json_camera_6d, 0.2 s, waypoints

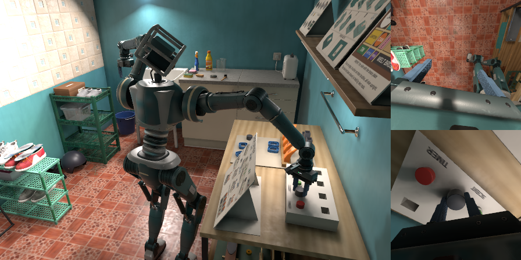R 471 274 1228, 3 90 43, -59 -33 74, 40. L -464 -365 1871, 2 90 43, 87 19 -45, 110. Base. Camera 870, -3 -90 -43
{"right": {"position": [0.471, 0.274, 1.228], "rotation": [-0.809, 0.272, -0.521, -0.587, -0.335, 0.737], "gripper": 0.040}, "left": {"position": [-0.464, -0.365, 1.871], "rotation": [0.487, -0.384, 0.784, 0.873, 0.190, -0.449], "gripper": 0.110}, "base": [0.000, 0.000, 0.000]}

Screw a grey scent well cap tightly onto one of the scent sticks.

{"right": {"position": [0.472, 0.274, 1.226], "rotation": [-0.951, 0.157, -0.268, -0.309, -0.402, 0.862], "gripper": 0.030}, "left": {"position": [-0.464, -0.364, 1.871], "rotation": [0.487, -0.384, 0.784, 0.873, 0.190, -0.449], "gripper": 0.110}, "base": [0.001, 0.000, 0.000]}
